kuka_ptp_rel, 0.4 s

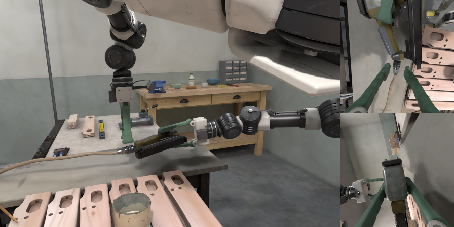R joints 73 -1 -56 62 -25 9 -57, 662 240 79, 29 95 -11, -7 -9 -99, 40. L joints -39 147 53 78 -72 24 -148, 641 379 114, -6 1 -100, -98 18 6, 40. Torso joints 422. Camera -82 570 350, 88 -42 -22, -44 -90 -3

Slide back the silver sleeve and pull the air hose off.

R: PTP_REL {A1 0.03, A2 -0.03, A3 -0.01, A4 -0.09, A5 0.00, A6 0.04, A7 0.00}
R: GRIP(31.1)
L: PTP_REL {A1 -0.78, A2 -0.25, A3 -0.17, A4 0.85, A5 1.29, A6 -1.22, A7 0.98}
